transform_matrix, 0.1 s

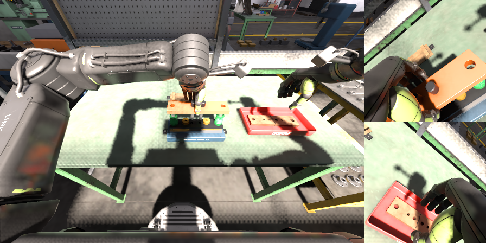R 432 -359 180, 0 -1 -100, 100 -1 0, 44, tips 15 17 125, 22 77 125, 4 76 125, -13 77 122, -27 79 109. L 431 -56 154, -1 -7 -100, -100 9 0, 48, tips 16 -17 124, 21 -81 125, 4 -80 125, -12 -78 121, -28 -76 109. Base. Head 0 48. Camera 101 -2 438, 67 0 -74, 0 -100 0
right matrix: 0.006 1.000 0.000 0.432 1.000 -0.006 -0.006 -0.359 -0.006 0.000 -1.000 0.180; gripper: 0.044; thumb: 0.015 0.017 0.125; index: 0.022 0.077 0.125; middle: 0.004 0.076 0.125; ring: -0.013 0.077 0.122; little: -0.027 0.079 0.109
left matrix: -0.092 -0.996 -0.010 0.431 -0.993 0.093 -0.075 -0.056 0.075 0.003 -0.997 0.154; gripper: 0.048; thumb: 0.016 -0.017 0.124; index: 0.021 -0.081 0.125; middle: 0.004 -0.080 0.125; ring: -0.012 -0.078 0.121; little: -0.028 -0.076 0.109
base: 0.000 0.000 0.000
head: 0.002 0.836

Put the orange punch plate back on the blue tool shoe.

right matrix: 0.006 1.000 0.001 0.432 1.000 -0.006 -0.007 -0.359 -0.007 0.001 -1.000 0.180; index: 0.021 0.077 0.125
left matrix: -0.086 -0.996 -0.003 0.430 -0.993 0.086 -0.081 -0.057 0.081 -0.004 -0.997 0.151; gripper: 0.033; thumb: 0.019 -0.058 0.110; index: 0.021 -0.057 0.121; middle: 0.005 -0.066 0.122; ring: -0.012 -0.073 0.120
head: 0.001 0.834
